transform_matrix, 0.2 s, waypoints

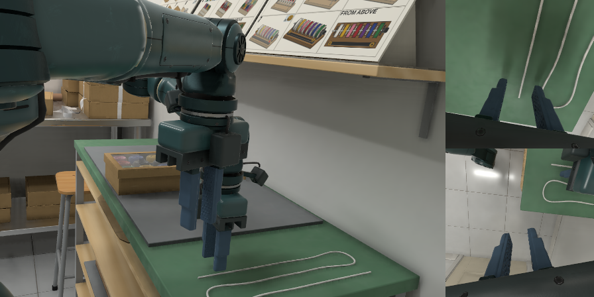R 373 -282 167, 0 2 -100, 87 49 1, 24. L 442 -145 34, 0 0 -100, 14 -99 0, 37. Base. Camera 241 -758 369, 30 93 -22, 95 -29 9
right matrix: -0.490 0.872 0.002 0.373 0.872 0.489 0.018 -0.282 0.015 0.010 -1.000 0.167; gripper: 0.024
left matrix: 0.990 0.141 -0.003 0.442 0.141 -0.990 0.004 -0.145 -0.002 -0.004 -1.000 0.034; gripper: 0.037
base: 0.000 0.000 0.000

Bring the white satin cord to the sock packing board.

right matrix: -0.489 0.872 0.002 0.372 0.872 0.489 0.018 -0.282 0.015 0.010 -1.000 0.167
left matrix: 0.989 0.150 -0.003 0.441 0.150 -0.989 0.004 -0.148 -0.002 -0.004 -1.000 0.017; gripper: 0.034
